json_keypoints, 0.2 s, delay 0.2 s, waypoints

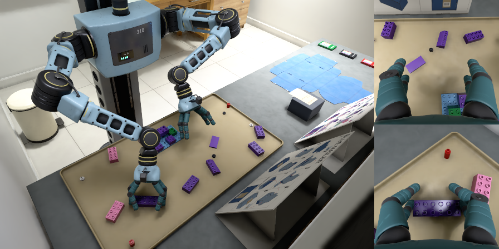R 610 -281 38, 48 -41 -78, -66 -76 0, 53, tips 19 -39 131, 19 30 132, -19 54 130, -19 -53 131. L 498 37 103, 62 -3 -78, -4 -100 0, 112, tips 19 66 131, 19 -66 131, -19 -66 131, -19 66 131. Base. Camera 988 -468 805, -53 48 -70, 64 77 4
{"right": {"points": [553.1, -231.7, 131.8, 634.0, -253.2, 38.4, 586.3, -308.3, 38.2], "thumb": [18.6, -38.7, 131.4], "index": [18.6, 30.4, 131.7], "middle": [-18.6, 53.8, 130.5], "ring": [-18.6, -53.3, 130.6]}, "left": {"points": [422.6, 40.3, 196.6, 494.9, -28.8, 103.1, 500.3, 102.8, 102.9], "thumb": [18.6, 66.3, 131.4], "index": [18.6, -66.0, 131.3], "middle": [-18.6, -65.7, 131.0], "ring": [-18.6, 65.8, 130.9]}, "base": [0.0, 0.0, 0.000]}

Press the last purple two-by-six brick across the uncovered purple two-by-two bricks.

{"right": {"points": [553.9, -231.3, 134.0, 641.8, -244.9, 40.5, 578.9, -316.4, 40.3], "thumb": [18.6, -45.7, 130.8], "index": [18.6, 45.1, 131.1], "middle": [-18.6, 40.8, 130.5], "ring": [-18.6, -41.3, 130.6]}, "left": {"points": [479.1, 97.9, 195.0, 549.5, 27.0, 101.4, 558.3, 158.4, 101.2], "thumb": [18.6, 65.7, 131.6], "index": [18.6, -65.7, 131.1], "middle": [-18.6, -65.1, 131.7], "ring": [-18.6, 65.0, 131.6]}, "base": [-0.2, -0.1, 0.000]}
